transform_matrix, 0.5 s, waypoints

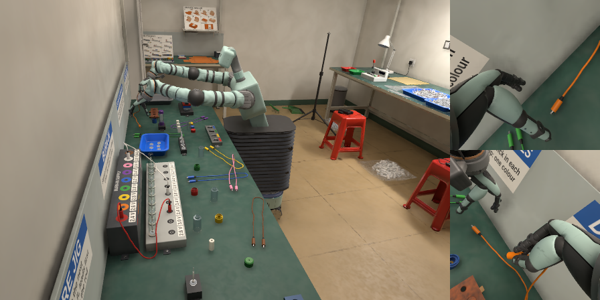R 759 33 162, 2 16 -99, 86 50 10, 4, tips 13 28 104, 21 43 106, 5 46 105. L 771 199 88, 0 1 -100, -99 -12 0, 81, tips 13 9 104, 20 -90 104, 5 -87 105. Base. Camera 434 1970 747, -10 -89 -45, -100 8 5
right matrix: -0.508 0.861 0.019 0.759 0.851 0.498 0.165 0.033 0.132 0.100 -0.986 0.162; gripper: 0.004; thumb: 0.013 0.028 0.104; index: 0.021 0.043 0.106; middle: 0.005 0.046 0.105
left matrix: 0.122 -0.993 -0.004 0.771 -0.993 -0.122 0.006 0.199 -0.007 0.003 -1.000 0.088; gripper: 0.081; thumb: 0.013 0.009 0.104; index: 0.020 -0.090 0.104; middle: 0.005 -0.087 0.105
base: 0.000 0.000 0.000

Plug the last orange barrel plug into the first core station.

right matrix: -0.508 0.861 0.019 0.759 0.851 0.498 0.165 0.033 0.133 0.100 -0.986 0.161; gripper: 0.000; thumb: 0.015 0.043 0.099; index: 0.019 0.039 0.104; middle: 0.005 0.038 0.101
left matrix: 0.122 -0.993 0.003 0.779 -0.992 -0.122 0.015 0.200 -0.014 -0.005 -1.000 0.087; gripper: 0.058; thumb: 0.013 -0.004 0.104; index: 0.020 -0.075 0.105; middle: 0.006 -0.073 0.105
